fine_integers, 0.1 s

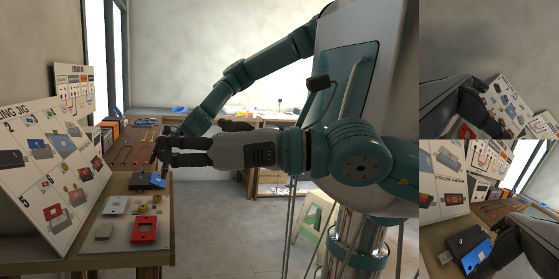R 508 -269 52, 32 9 -94, 49 -87 9, 70, tips 15 -12 123, 15 102 125, 6 43 74. L 382 103 257, 60 -80 -1, -78 -59 21, 96, tips 15 12 123, 21 -106 124, 4 -106 125. Camera 375 491 347, -4 -97 -25, -100 3 6
50829,-26883,5187,-29841,-8098,-5368,7012,1528,-1243,12284,1529,10192,12493,630,4345,7444,38235,10277,25730,17009,-6381,15141,9600,1515,1193,12311,2122,-10562,12426,405,-10615,12531

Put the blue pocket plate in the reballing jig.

50088,-26904,4418,-30452,-4512,-6079,6978,1513,-1266,12353,1520,10561,12349,632,4344,7432,38238,10283,25736,17005,-6379,15143,9600,1514,1192,12312,2123,-10561,12426,405,-10614,12531
